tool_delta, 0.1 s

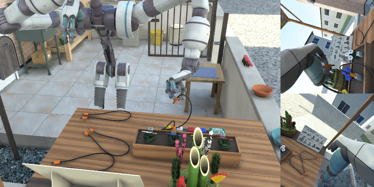R -310 361 1192, 0 100 -1, -19 -1 -98, 119, tips 21 -14 152, 30 130 154, 6 130 155. L 172 664 1094, 4 61 -79, 77 48 41, 1, tips 25 -41 133, 28 -69 135, 9 -55 78. Camera 926, -1 50 87, 100 2 0

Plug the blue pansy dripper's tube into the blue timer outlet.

R500500500 L476552517490484507499t501488495i501511494m500500500
